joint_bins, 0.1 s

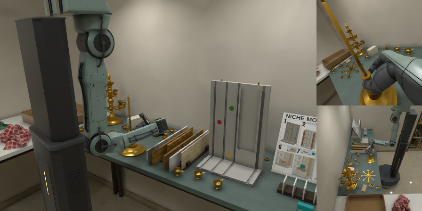R joints 4 -11 104 65 -88 -18, 371 217 915, -46 71 -54, 83 56 3, 10, tips 21 33 148, 21 71 150, 8 54 76, -14 51 67. Torso joints 728. Base. Camera -402 -903 1484, 63 72 -29, 74 -67 -3

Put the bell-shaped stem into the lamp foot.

128 128 125 128 129 125 0 128 128 128 128 128 128 128 128 128 128 128 128 128 128 128 128
